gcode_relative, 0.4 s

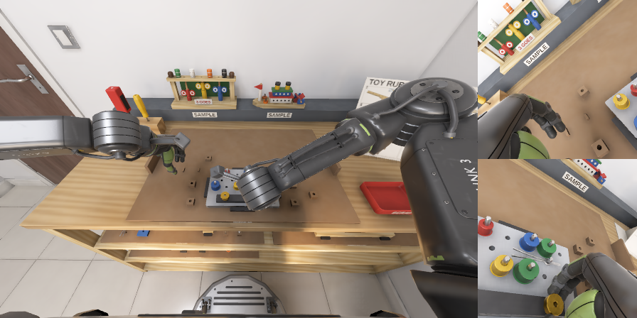R 368 -67 53, 1 -1 -100, 91 -42 1, 21, tips 13 28 124, 24 64 125, 6 64 125, -10 43 56, -22 42 51. L 430 193 127, 0 1 -100, -100 6 0, 34, tips 16 -22 124, 24 -71 125, 6 -71 125, -10 -40 66, -21 -39 59. Base. Head 0 46. Camera 103 1 492, 69 0 -72, 0 -100 0

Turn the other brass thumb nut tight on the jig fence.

T1 G91 G1 X-0.8 Y1.2 Z-0.7 A0.0 B-0.4 C-25.8 S5.7
T1 M100 (thumb) 1.0 1.0 0.1
T1 M100 (index) 0.0 0.3 0.0
T1 M100 (middle) 0.0 -2.1 -0.2
T2 G91 G1 X0.1 Y0.7 Z-0.2 A0.0 B0.0 C0.0 S33.8
